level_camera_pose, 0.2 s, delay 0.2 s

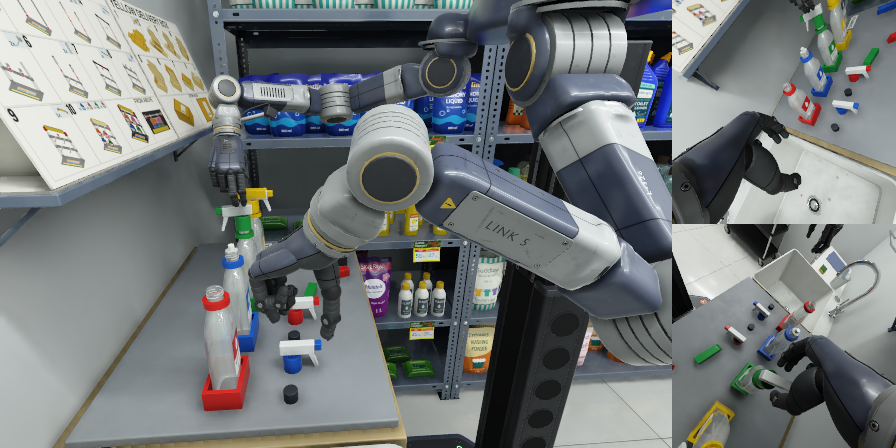R -231 245 830, -3 97 22, 17 22 -96, 37, tips 15 20 124, 24 73 125, 7 73 125, -10 40 66, -21 39 60. L -44 262 367, 0 100 0, 84 0 -55, 57, tips 15 -11 125, 24 -83 126, 6 -83 126, -10 -40 66, -21 -39 59. Base. Camera 563, 0 36 93, 100 1 0
R442561457497597522517522404037t500500500i500500500m500500500r500500500l500500500 L489566342500600500584500445057t500500500i500500500m500500500r500500500l500500500 B500500500

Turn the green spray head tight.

R442561457494597521532522408037m500499500
